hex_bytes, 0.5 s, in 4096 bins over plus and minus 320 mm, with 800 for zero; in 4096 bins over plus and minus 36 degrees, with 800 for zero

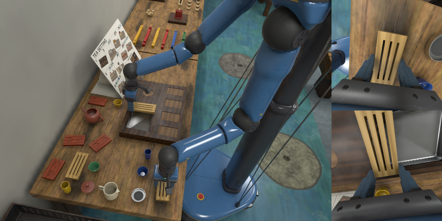R -108 926 892, 0 100 -1, -14 -1 -99, 55. L 65 966 466, 0 100 0, -100 0 8, 55. Base. Camera 985, 6 73 68, 100 -8 0

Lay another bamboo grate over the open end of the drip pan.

7FE7FF80F8107D97FF7F38008008008008008007F7800800800
